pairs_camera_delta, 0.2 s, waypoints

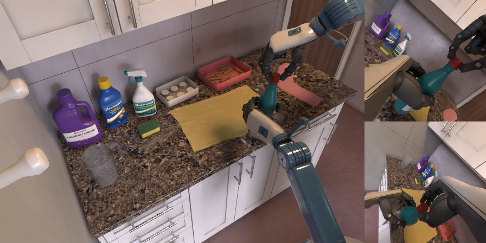R 339 -169 996, -3 67 75, -98 -17 11, 25, tips 21 41 176, 34 87 178, 9 88 178, -14 61 79, -31 59 72. L 336 -70 1094, 37 -54 76, 93 27 -26, 62, tips 22 -24 177, 29 -107 178, 6 -108 178, -18 -107 172, -39 -106 155. Camera 1861, -7 -71 -70

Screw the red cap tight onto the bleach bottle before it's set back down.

R: position x=+1 y=+4 z=+4 rotation rx=-0.8 ry=+0.2 rz=+0.0 grip=-15 thumb thumb_x=+2 thumb_y=+25 thumb_z=-8 index index_x=-2 index_y=-14 index_z=-5 middle middle_x=+0 middle_y=-12 middle_z=-5 ring ring_x=+0 ring_y=+0 ring_z=+0 little little_x=+1 little_y=-1 little_z=+1 | L: position x=+0 y=+0 z=-1 rotation rx=+0.1 ry=+0.0 rz=-0.6 grip=-14 thumb thumb_x=+3 thumb_y=-26 thumb_z=-4 index index_x=+0 index_y=+14 index_z=-2 middle middle_x=+0 middle_y=+7 middle_z=-2 ring ring_x=+0 ring_y=+3 ring_z=+0 little little_x=+0 little_y=+0 little_z=+0
